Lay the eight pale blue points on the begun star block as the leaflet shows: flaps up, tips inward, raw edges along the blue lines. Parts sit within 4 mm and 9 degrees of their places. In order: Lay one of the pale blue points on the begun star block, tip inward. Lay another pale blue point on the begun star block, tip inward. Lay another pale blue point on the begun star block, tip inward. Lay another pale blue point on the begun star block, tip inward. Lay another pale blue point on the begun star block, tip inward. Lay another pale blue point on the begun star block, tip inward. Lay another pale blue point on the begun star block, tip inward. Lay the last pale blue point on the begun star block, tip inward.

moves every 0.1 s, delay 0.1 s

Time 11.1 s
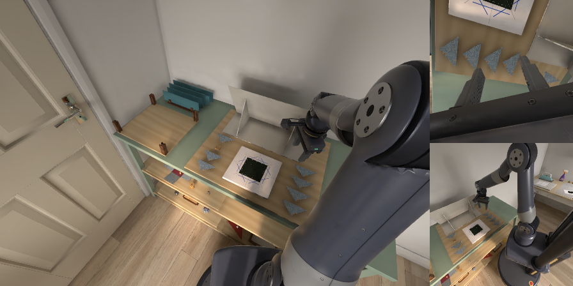C549 R579643354504599513502487599057e554532284 E505549

R499558450496525504500
R499559452496525503500
R499555457495522502500
R499547463495519502500
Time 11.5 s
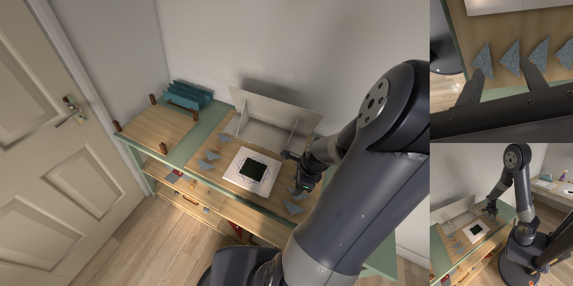C549 R578668333502600506538494592057e560536292 E505549

R499535472495514502500
R499522482496508501500
R500509492498503500500
R500502497499501500500
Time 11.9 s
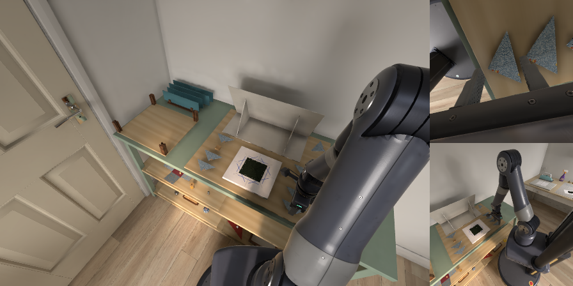C549 R578679325501600501551499586057e565541299 E505549

hold
hold
R503505499500498500500
R505511498500497500500
R503512499
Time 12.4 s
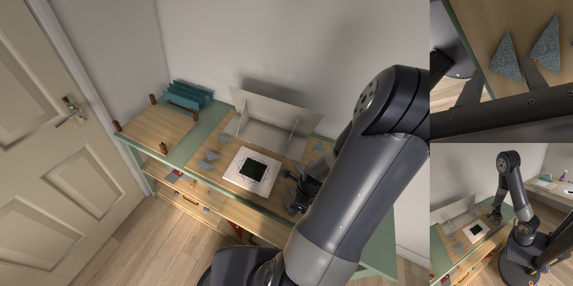C549 R579681325501600500549500587057e567542301 E505549

R501510499
R500507499
R500504500
R500502500
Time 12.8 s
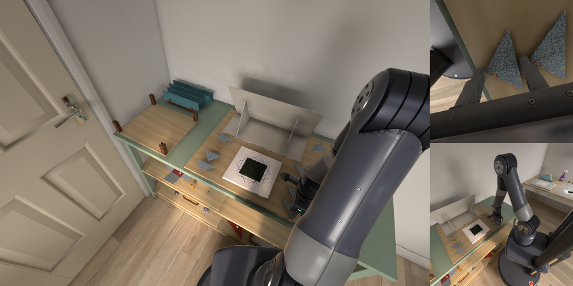C549 R579685325501600500549500587057e569545304 E505549

hold
hold
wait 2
R500499499500500500491
hold
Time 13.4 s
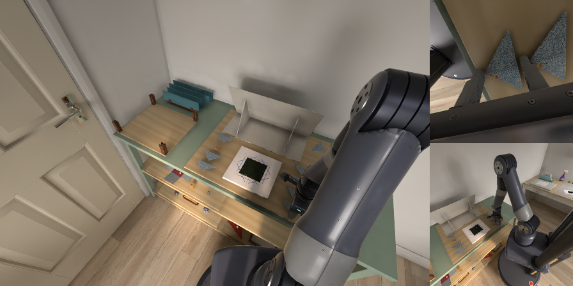C549 R579685325501600500549500587055e569545304 E505549

R500500500
R500500500500500500496
R500499500
R500494500
R499488500500499500500
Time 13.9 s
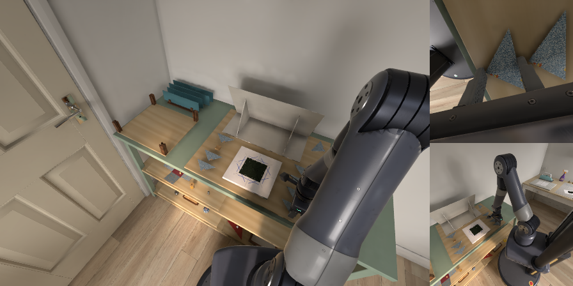C549 R579684325501600500549500587049e568544303 E505549

R496483504500496500500
R492481511500490500500
R484482522500481500500
R476485531500473501500
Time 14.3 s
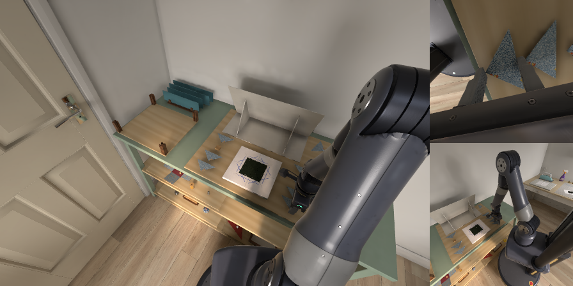C549 R577677328501600500539500592049e562540299 E505549

R469488540500465501500
R466492545501460501500
R464496548501458501500
R464500547500459501500
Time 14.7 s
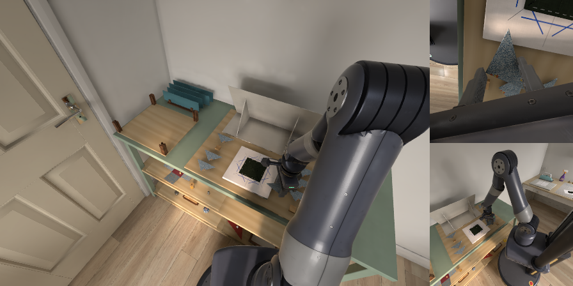C549 R563673346501600500486500599049e553542305 E505549

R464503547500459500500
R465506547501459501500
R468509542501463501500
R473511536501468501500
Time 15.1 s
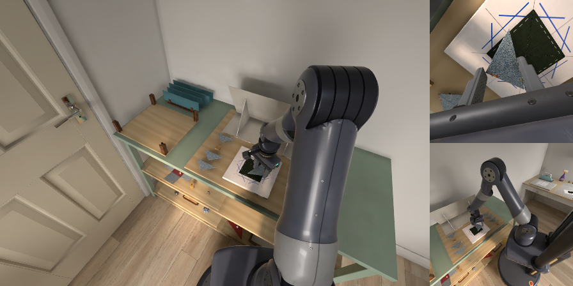C549 R547674366500600500432500573049e545550316 E505549

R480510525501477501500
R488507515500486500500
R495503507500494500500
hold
